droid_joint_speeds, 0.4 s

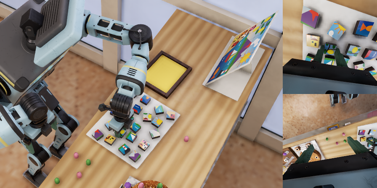R joints 152 58 -92 127 -59 100 -109, 357 -244 224, 0 0 -100, 0 100 0, 110. L joints 125 18 -100 93 -84 81 -105, 501 39 30, -1 0 -100, -1 100 0, 35. Torso joints 380. Base. Camera 1023 -700 1579, -29 50 -81, 82 57 5

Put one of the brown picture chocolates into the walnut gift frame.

[0.00, 0.00, 0.00, 0.00, 0.00, 0.00, 0.00, 0.00, 0.09, 0.08, 0.07, 0.05, 0.08, 0.09, -0.02, 0.71, 0.000, 0.000, 0.000, 0.000]
